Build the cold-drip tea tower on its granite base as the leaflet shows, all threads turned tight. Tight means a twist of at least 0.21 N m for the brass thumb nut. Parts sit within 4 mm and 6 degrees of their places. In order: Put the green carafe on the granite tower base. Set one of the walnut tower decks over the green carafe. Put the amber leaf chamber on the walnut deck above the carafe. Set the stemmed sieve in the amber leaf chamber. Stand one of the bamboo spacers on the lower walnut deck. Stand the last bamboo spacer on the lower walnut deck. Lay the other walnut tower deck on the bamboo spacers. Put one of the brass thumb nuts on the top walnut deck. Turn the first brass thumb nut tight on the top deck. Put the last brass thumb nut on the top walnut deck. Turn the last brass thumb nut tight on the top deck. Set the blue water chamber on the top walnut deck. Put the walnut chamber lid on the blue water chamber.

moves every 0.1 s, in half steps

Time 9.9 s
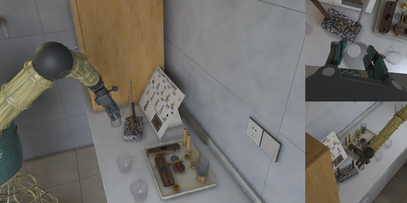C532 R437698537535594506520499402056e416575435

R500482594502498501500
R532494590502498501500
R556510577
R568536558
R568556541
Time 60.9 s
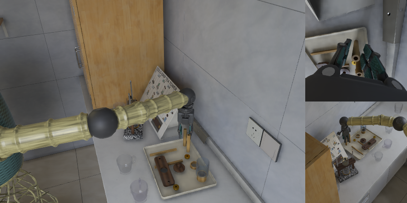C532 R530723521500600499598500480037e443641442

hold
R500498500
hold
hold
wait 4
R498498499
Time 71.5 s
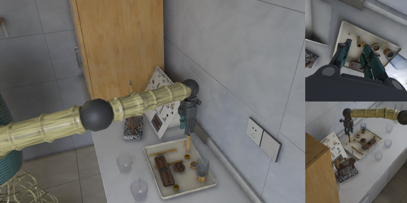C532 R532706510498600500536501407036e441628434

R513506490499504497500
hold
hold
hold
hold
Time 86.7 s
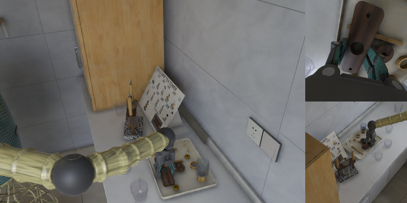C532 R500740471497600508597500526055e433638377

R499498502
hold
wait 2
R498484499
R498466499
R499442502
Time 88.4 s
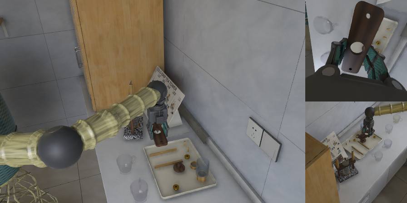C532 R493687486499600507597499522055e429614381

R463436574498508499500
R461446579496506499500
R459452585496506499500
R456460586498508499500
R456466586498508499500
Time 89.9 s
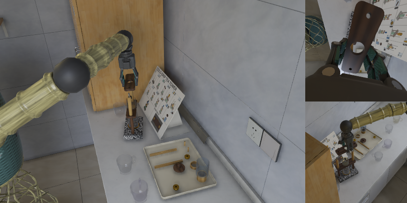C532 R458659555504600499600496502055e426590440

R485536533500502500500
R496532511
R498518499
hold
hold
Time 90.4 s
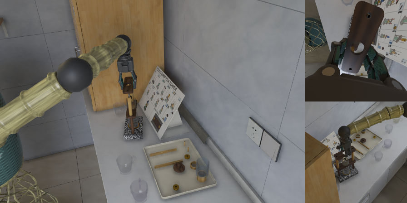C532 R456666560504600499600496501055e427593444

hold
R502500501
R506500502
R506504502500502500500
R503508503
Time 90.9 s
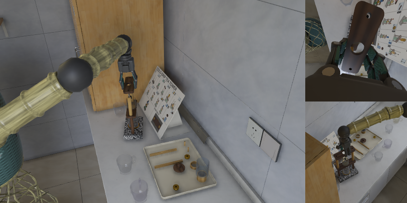C532 R457667560504600499600496500055e427593445

R499510502
R498510499
R498512499
R500512500
R500510500
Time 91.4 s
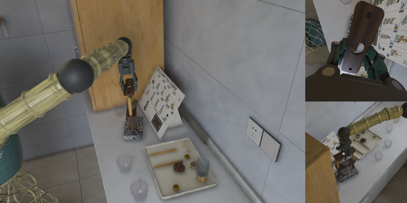C532 R457670560504600499600496500055e428594445

R500510500
R499510502
R499506502
hold
hold
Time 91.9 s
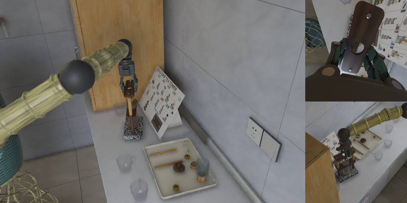C532 R457672560504600499600496500055e428595445

R500502500500500504500
R500504500500500506500
R502508501500500506500
R500510500500500504500
hold
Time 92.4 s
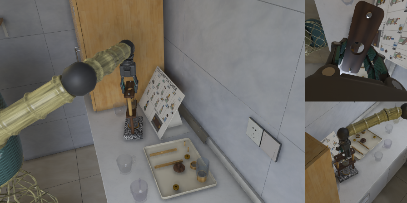C532 R457673560500600499600500500055e429597445

R500502500500500500513
hold
hold
hold
hold
hold
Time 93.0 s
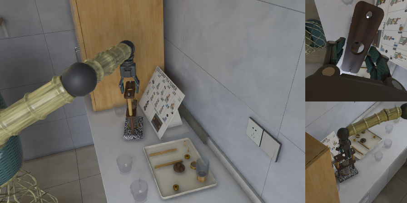C532 R457674560499600499600501500068e429598445

R499486502
R500470500
R505446493500502500500
R516434487500506500496
R538448468500514500500
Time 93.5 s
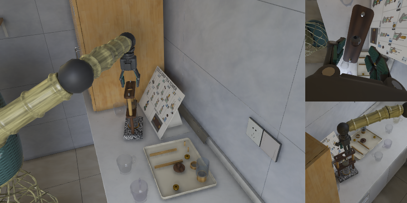C532 R460662558499600499600501497064e427594444

R561480448500522500495
R573514438500524500500
R571536437500524500497
R570546441500526500500
R569544443500526500496
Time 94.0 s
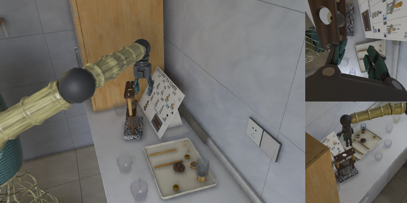C532 R479668542499600500596501473055e430597434

R571544439500524500500
R571546439501524498500
R570546441499524497497
R567544442498524499494
R568546441500526500500
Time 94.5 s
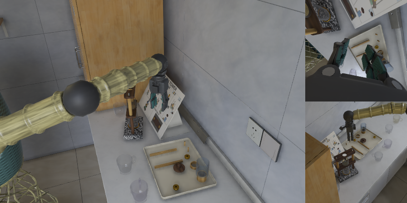C532 R498681525498600500587501451048e434605426

R568546441501526498497
R570544441501524498500
R570546441500524500497
R567548442498524499500
R565552444499524497496
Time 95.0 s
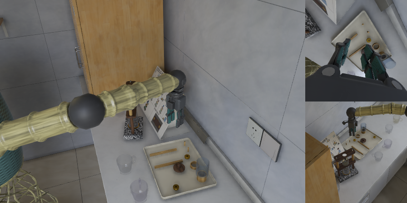C532 R516693510498600500575501434042e438614421

R561558448501522498500
R554570454501518498500
R544582463499516497500
R532590472498512499500
R521588485500508500500
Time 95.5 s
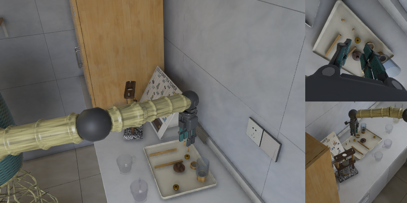C532 R530716497498600500562501422038e441628422

R511578494
R503558497
R498538499
R497518501
hold
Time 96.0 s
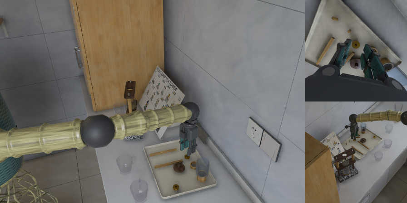C532 R531728497499600500562501421038e443636423

hold
hold
R498512499
R498528499
R497542501
R497548501
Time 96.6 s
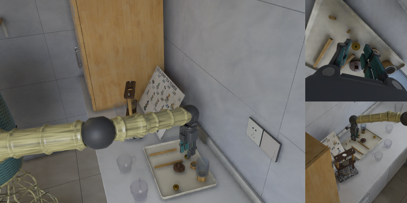C532 R531733497499600500562501421038e443638423

R497542501499500497500
R500528500
R499512502
hold
hold
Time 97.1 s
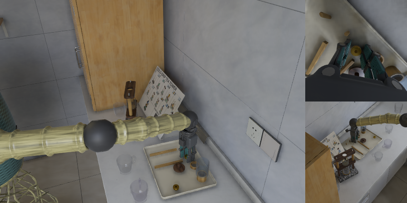C532 R530740497500600500562500421038e444642424

R500500500500500500481
hold
hold
hold
hold
R497498501500500500491
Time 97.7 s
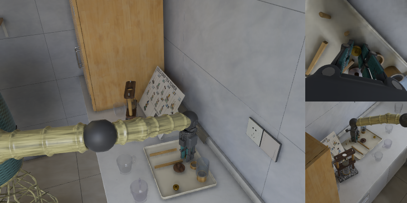C532 R530740497500600500562500421024e444642424

hold
R500498500
hold
hold
hold
R500484500
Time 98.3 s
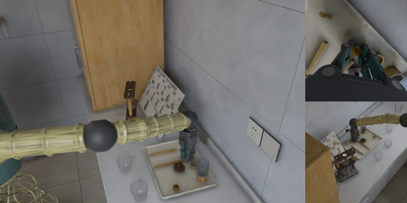C532 R530740497500600500562500421024e444642424

R497466501
R494444504
R490426509500496500500
R481414521500492500500
R470410533500486500500e490442503
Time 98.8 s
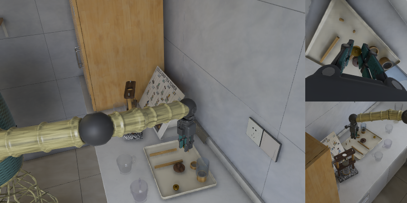C532 R527722500500600500565500424024e442633422

R458420548499480502500
R450430558499476502500
R446440563499474502500
R442442566500472500500
R440446567500472500500
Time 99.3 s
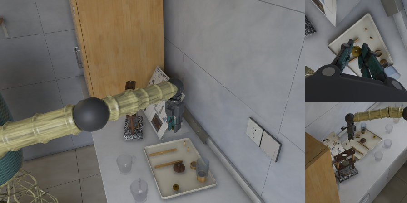C532 R513704516500600500581500442024e439620425

R441444565499472502500
R442444566501472503500
R442446568502472501500
R442446566500472500500
R441446565499472502500
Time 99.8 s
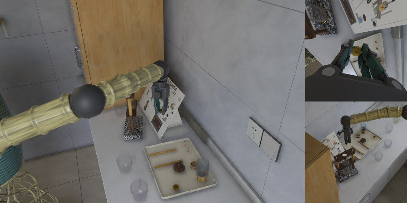C532 R497689534500600500594500466024e437611432

R442444568499474502500
R442446566500474500500
R440446567500472500500
R441446565500472500500
R442446568502472501500
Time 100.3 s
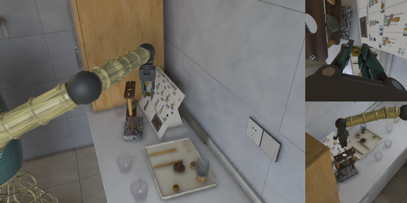C532 R483675551500600499599500489024e433604443

R442446566499472502500
R443446564499472502500
R442444568500472500500
R440444567500472500500
R441448563500472500500
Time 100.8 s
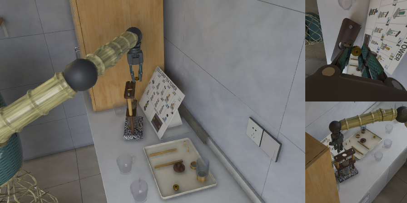C532 R465659571499600499598501519024e428599456

R446460561502474501500
R454476553502478501500
R473502532500486500500
R489518513
R499518502
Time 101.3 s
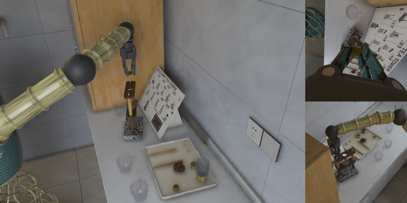C532 R457657581500600499595501532024e425598465

hold
hold
hold
R498502499
R498506499
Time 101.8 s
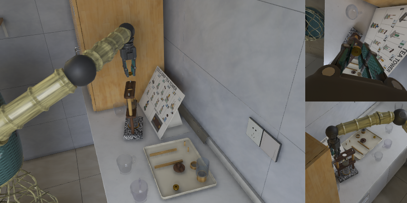C532 R457658580499600499595501532024e425599465

R497510501
R499510502
R499512502e499498502
R497510501
R497510501
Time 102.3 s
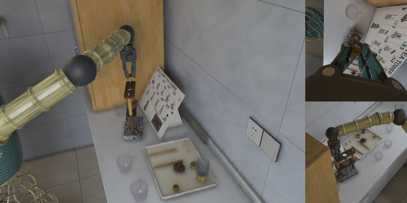C532 R457661581499600499595501532024e425599465

R497512501
R500512500
R500510500
R497508501
R497510501
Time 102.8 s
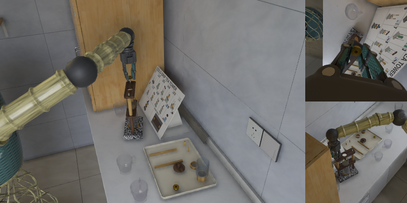C532 R456664581499600499595501532024e426600465

R500510500
R503510497
R501508498
R498508499
R498510499
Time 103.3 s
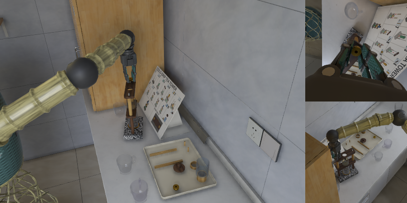C532 R457667581499600499595501532024e426601465

R500512500
R500512500
R500500500
hold
hold
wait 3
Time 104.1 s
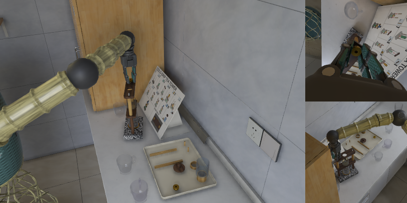C532 R457668580500600499595501532024e427602465

R499500502500544500504
R499500502500590500500
R499500502500606500500
R499500502499604497500
R499500502499604497500
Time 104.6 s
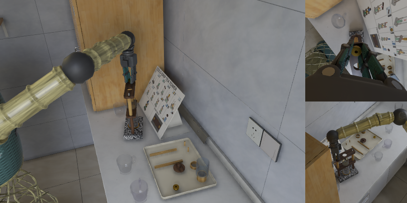C532 R457668581499600500587500451024e423596466

R499500502499606497500
R499500502499606497500e471462514
R499500502499606497500
R499500502498606499500
R500500500498604499500
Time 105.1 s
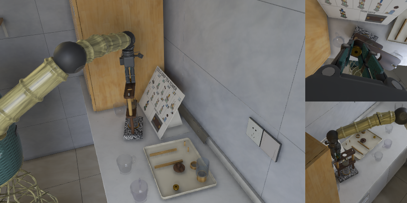C532 R457668581499600500506500400024e417588470

R500500500499606497500e465464523
R500500500499606497500
R500500500499606497500
R498500499497604497500
R498500499496604499500e457470533
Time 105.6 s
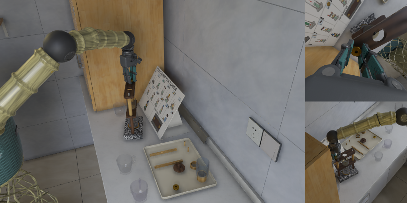C532 R457668581500600500419500441024e407579476

R498500499498606499500
R498500499499606497500
R498500499499598497500
R498500499498560499500
R498500499498522499511
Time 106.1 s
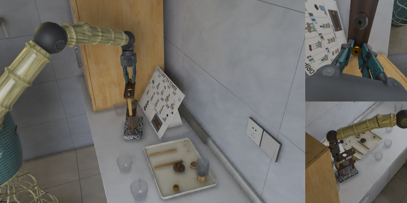C532 R457668581500600500401500514024e398573483

hold
hold
R499500502500498500500
R499500502
hold
hold
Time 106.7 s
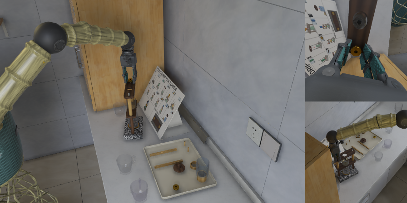C532 R457668581500600499401500515036e398573483

hold
hold
R501500498
hold
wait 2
R498500499500456500500e548528465
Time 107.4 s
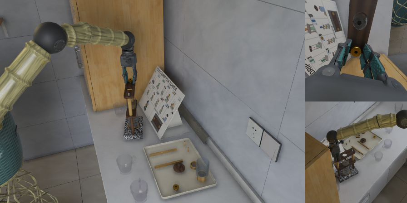C532 R457668581500600499401500510036e398573483

R498500499500412500500e575546443
R506500496501396503500
R502500501501394503500
R496498505500396500500
R497500501500396500500
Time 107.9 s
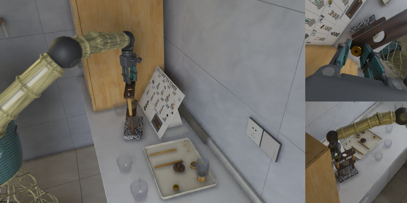C532 R457668581500600499436500423035e413584472

R501500498501396503500
R501502498499396502500
R499500502499394502500
R497498501499394502500
R500500500501396503500
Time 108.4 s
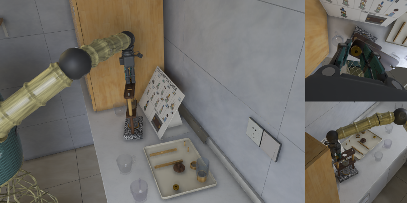C532 R457668581500600499530499405035e421593468

R500502500502396501500e516522491
R500500500500400500500e508512495
R497498501500406500500
R500500500499404502500
R501502498499400502500
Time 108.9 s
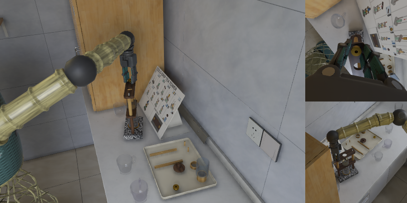C532 R457668580500600499595500469036e425599466

R500500500501396503500
R497500501501394503500
R500500500500396500500e512522496
R500500500500396500500
R497500501499396502500
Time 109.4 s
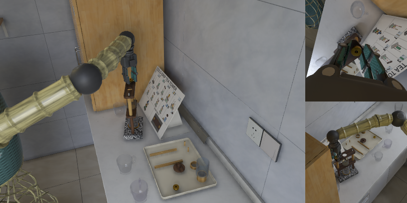C532 R457668580500600499578501563036e429607464

R499500502499394502500
R500500500500394500500
R500500500500394500500
R500498500499396502500
R500500500499396502500
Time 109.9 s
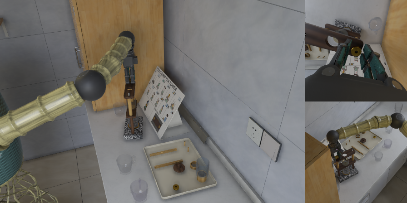C532 R457668580500600499489501599035e432614463

R500502500500396500500
R498500499501398503500
R498500499499400502500
R500500500500400500500
R499500502500422500500
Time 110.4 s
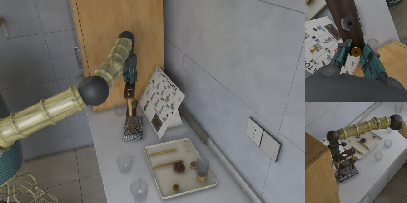C532 R457668580500600499413500550035e434619463

R500498500500464500500
R500500500500492500500
hold
hold
R499500502500500500485
hold
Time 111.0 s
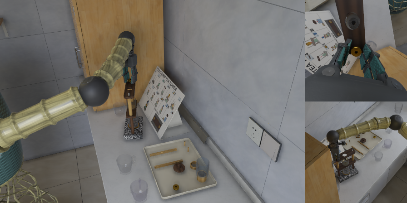C532 R457668581500600499409500542034e434620463

hold
R500500500500500500493
R500500500500524500500
R500500500500564500500
R500500500500592500500
